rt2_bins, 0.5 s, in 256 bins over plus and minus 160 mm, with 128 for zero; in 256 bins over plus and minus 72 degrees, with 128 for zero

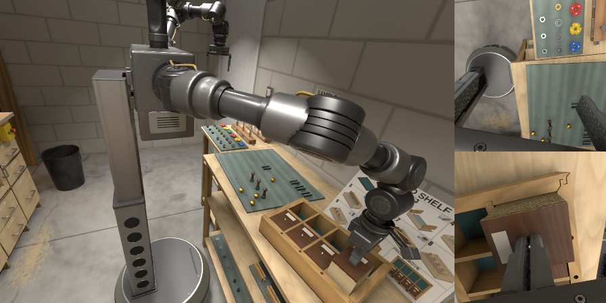R 470 -645 1019, 0 0 -100, -98 -18 0, 3. L 423 402 1372, 0 0 -100, 94 -33 0, 110. Base. Camera -40 -836 1519, 37 80 -47, 92 -38 8

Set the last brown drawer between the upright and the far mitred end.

0 128 128 110 128 128 128 254 128 128 128 128 128 128 0 128 128 128
